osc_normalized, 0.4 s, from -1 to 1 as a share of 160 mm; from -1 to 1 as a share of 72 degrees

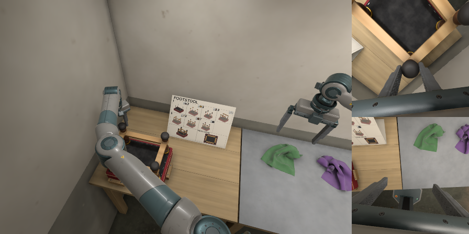R 603 32 516, 0 0 -100, 0 -100 0, 128. L 468 859 253, 0 0 -100, -90 43 0, 48. Base. Camera -44 301 1176, 59 25 -76, 42 -91 3

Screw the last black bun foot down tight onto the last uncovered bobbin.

[0.000, 0.000, 0.000, 0.000, 0.000, 0.000, -1.00, 0.000, 0.000, 0.000, 0.000, 0.000, -0.100, 0.41, 0.000, 0.000, 0.000]
